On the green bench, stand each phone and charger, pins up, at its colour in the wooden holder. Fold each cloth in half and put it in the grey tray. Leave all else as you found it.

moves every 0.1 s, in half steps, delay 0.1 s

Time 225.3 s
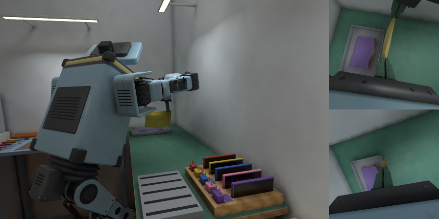C507 R505547581511598516520514403002e535495503 L469546575544587521520514403002e378518595

hold
hold
hold
hold
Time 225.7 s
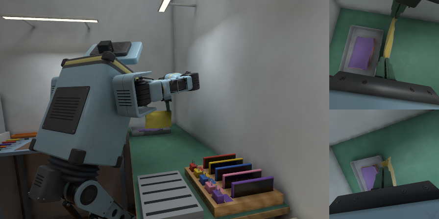C507 R505547580511598517520514403002e535495502 L470546574544587522520514403002e379518594

hold
R500500500
hold
hold
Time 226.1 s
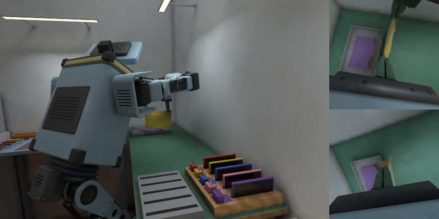C507 R505547580511598517520514403002e535495503 L470546574544587522520514403002e379518595

hold
hold
hold
hold
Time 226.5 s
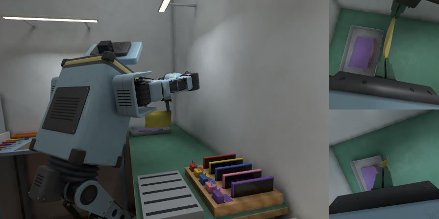C507 R505547580511598517520514403002e535495503 L470546574544587522520514403002e379518595

hold
hold
hold
hold
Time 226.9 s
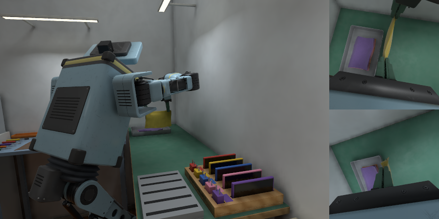C507 R505547580511598517520514403002e535495503 L470546574544587522520514403002e379518595

hold
hold
hold
hold
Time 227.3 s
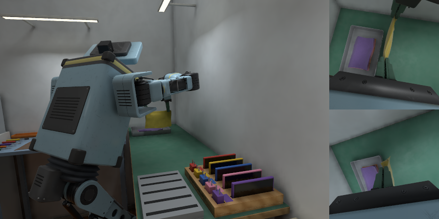C507 R505547580511598517520514403002e535495503 L470546574544587522520514403002e379518595

hold
hold
hold
hold
